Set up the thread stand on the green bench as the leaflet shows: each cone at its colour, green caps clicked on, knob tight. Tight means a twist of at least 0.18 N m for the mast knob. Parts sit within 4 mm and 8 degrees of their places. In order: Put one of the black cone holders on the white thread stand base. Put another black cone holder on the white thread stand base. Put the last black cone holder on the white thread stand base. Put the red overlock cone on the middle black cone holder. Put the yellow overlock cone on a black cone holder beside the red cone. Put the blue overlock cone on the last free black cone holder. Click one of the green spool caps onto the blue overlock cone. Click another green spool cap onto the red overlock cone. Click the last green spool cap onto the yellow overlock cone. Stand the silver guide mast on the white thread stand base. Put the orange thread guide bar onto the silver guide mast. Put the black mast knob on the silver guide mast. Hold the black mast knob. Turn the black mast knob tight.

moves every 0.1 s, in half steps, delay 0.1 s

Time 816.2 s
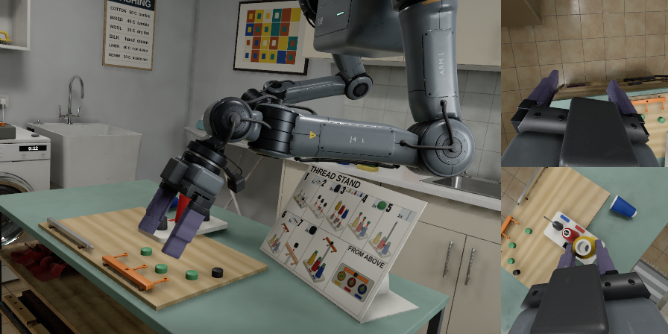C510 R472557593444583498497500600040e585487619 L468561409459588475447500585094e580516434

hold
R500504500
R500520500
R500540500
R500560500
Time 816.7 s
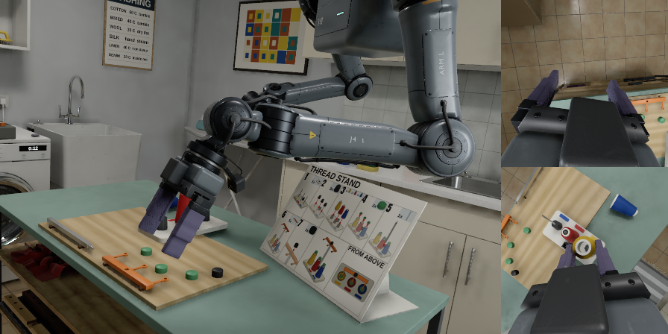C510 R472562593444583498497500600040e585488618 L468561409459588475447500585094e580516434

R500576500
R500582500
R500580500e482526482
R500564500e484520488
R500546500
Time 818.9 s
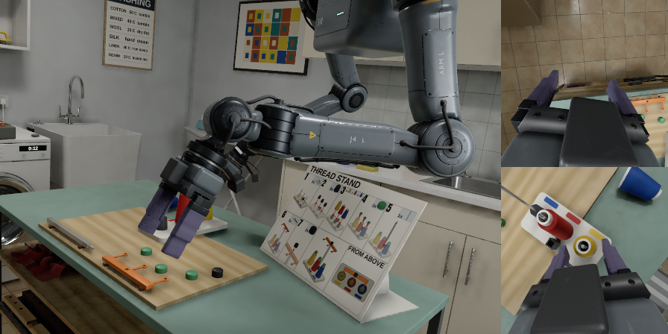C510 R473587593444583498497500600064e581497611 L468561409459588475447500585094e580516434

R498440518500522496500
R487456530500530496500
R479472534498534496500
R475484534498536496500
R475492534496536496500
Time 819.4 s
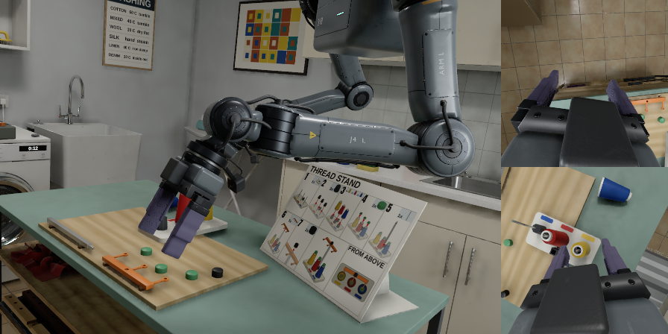C510 R471573600448585512523501597064e583498607 L468561409459588475447500585094e580516434

R479496530494536496500
R481498530494536498500
R480500528494536498500
R482502526492536498500
R482500524492536498500
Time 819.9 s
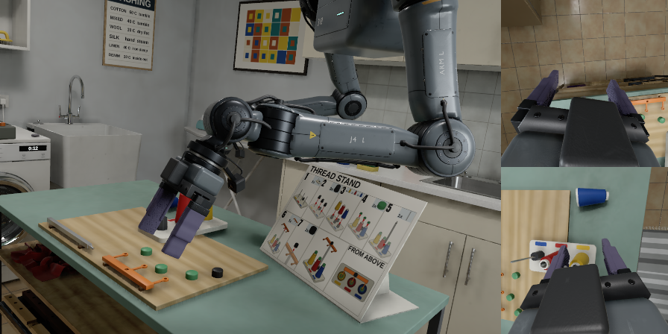C510 R465573607456587523552504585064e578504601 L468561409459588475447500585094e580516434

R484500522492534500510
R484500522490534500500
R484502522488534500500
R484500520488534500500
R484500520488534500500
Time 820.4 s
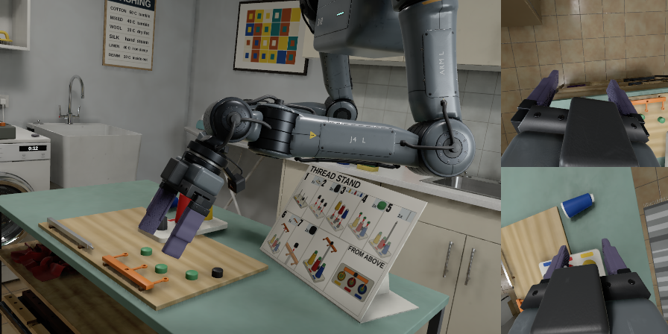C510 R461573615465590527579512560067e568513589 L468561409459588475447500585094e580516434

R484500520486534500500
R484502520484534500500
R484502518484532500500
R486500518484532500500
R486500518484532500500
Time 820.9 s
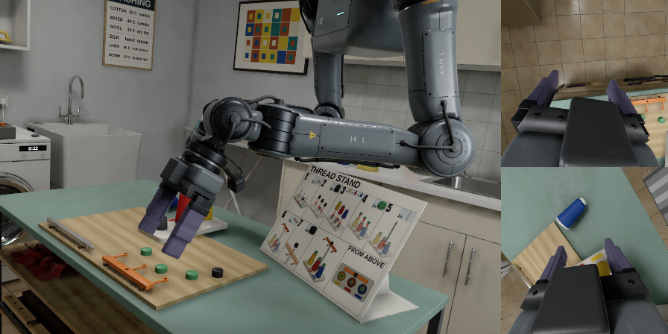C510 R457573619473593524593519533074e558517579 L468561409459588475447500585094e580516434

R484500518482530500500
R482500518482530500500
R482500518480530500500
R484500518480530500500
R482500516478528500500
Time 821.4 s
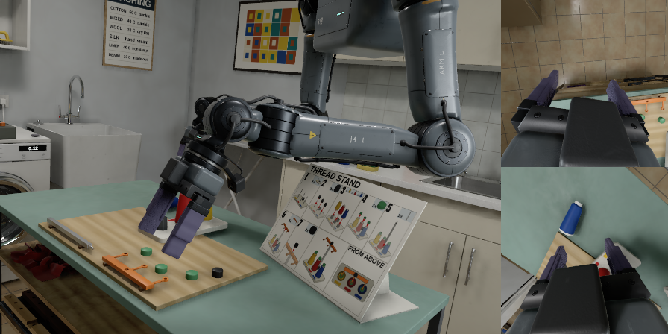C510 R452573625478597513597522497074e539519569 L468561409459588475447500585094e580516434

R482500518478528500500
R480500520476528500500
R480500520476526500500
R478502520476524500500
R478504520474524498500
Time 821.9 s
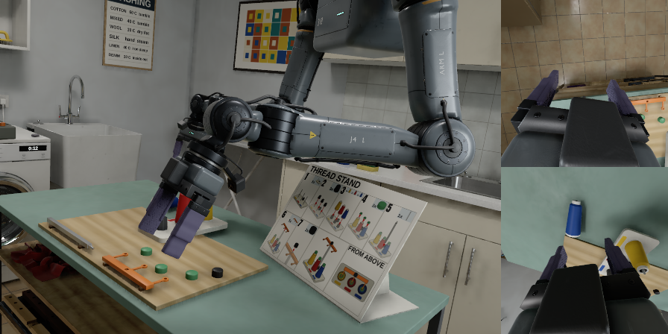C510 R447574630479598496593519467074e520517568 L468561409459588475447500585094e580516434

R478506522472524498500
R476510524472522500500
R474514524472520500500
R474518524472518498500
R476518522478514500500
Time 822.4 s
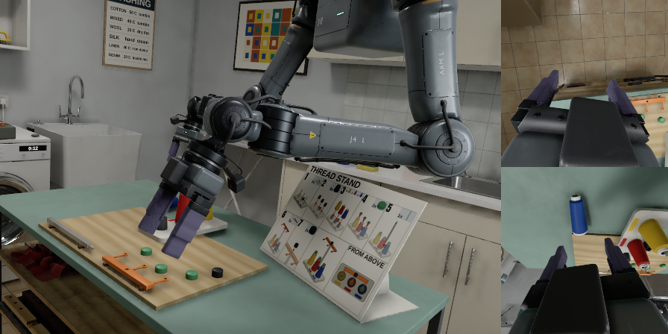C510 R441576636476594477584508447074e506511576 L468561409459588475447500585094e580516434

R484516516484510500500
R492512508490506500500
R496504504
hold
hold
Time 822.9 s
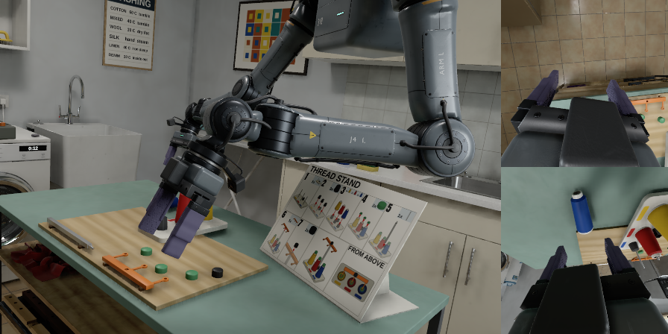C510 R437580639474590466579500439074e499506585 L468561409459588475447500585094e580516434

R500506500 L500504500
R500518500e502518500 L500518500e498518500
R500534500e502538500 L500534500e498536500
R502546500e502546500 L500546500e500544500
R500550500e500542504 L500550500e500542500
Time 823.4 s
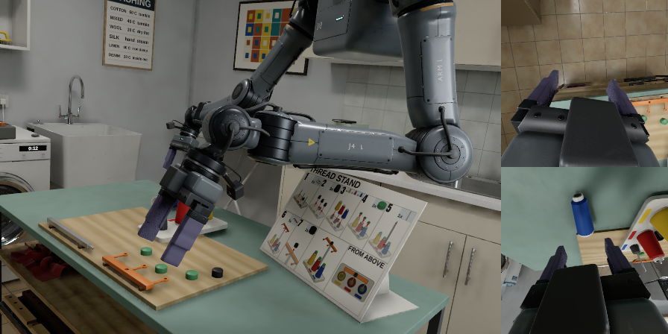C510 R437584639474590466579500439074e499510585 L468565409459588475447500585094e580520434

R500548500e500540502 L500548500e500540500
R500542500e500540500 L500542500e500540500
R500530500e500542496 L500530500e500540498
Re500530494 L500514500e500528498
R500502500 Le498510500
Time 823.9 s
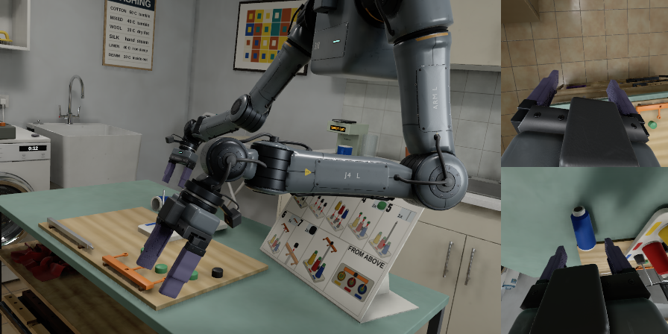C510 R437596639474590466579500439074e499521585 L468577409459588475447500585094e580532434

hold
hold
hold
R498516498
R498534496
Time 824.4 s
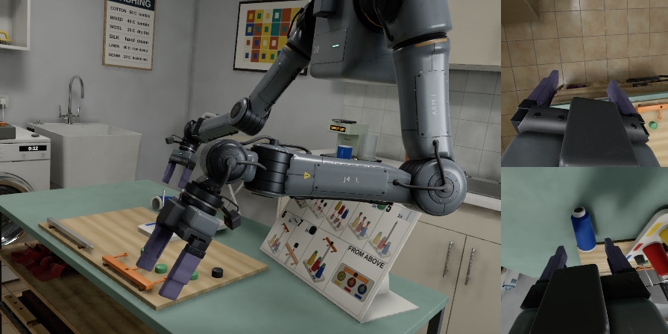C510 R437597639474590466579500439074e499522586 L468577409459588475447500585094e580533434

R496550494
R496558494500498500500
R496554494
R496548498500500502500
R496538498
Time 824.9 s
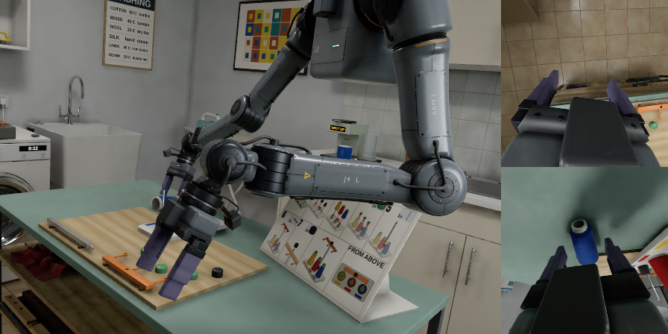C510 R436609638475590465580500440074e499521592 L468577409459588475447500585094e580533434

R498524498
R500512498500500500500
hold
hold
R498500500500500500460
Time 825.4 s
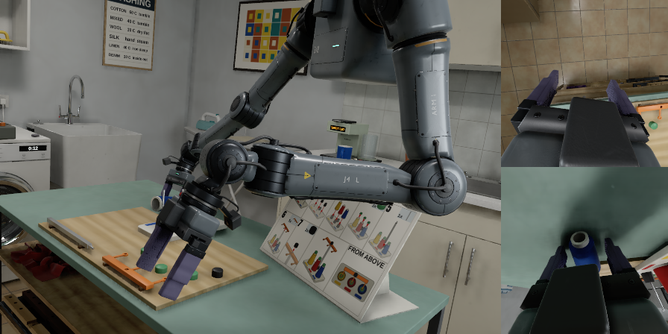C510 R435615637474590465580500440074e499518597 L468577409459588475447500585094e580533434

R500500500500500500460
R500498502500500500460
R500500500
R500500500500500500460
R500500500500500500460
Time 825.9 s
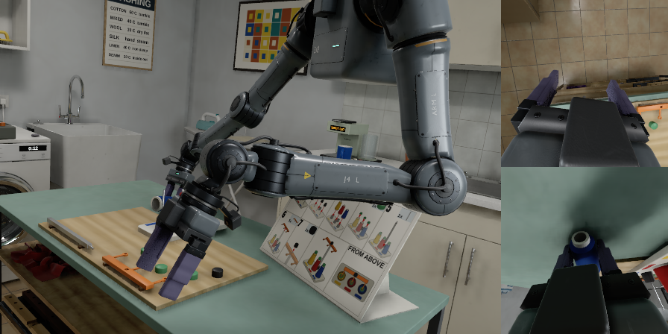C510 R435615638474590465580500440046e499518597 L468578409459588475447500585094e580533434

R500500500500500500490
R500500500500500500490
R500500500500500500490
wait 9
R500496500e500496500 L500496500
R500484500e500484500 L500484500e500484498
R500468500e502470500 L500468500e500468498
R498454500e502462494 L500454500e498460498
R500448500e500464488 L500450500e498458498
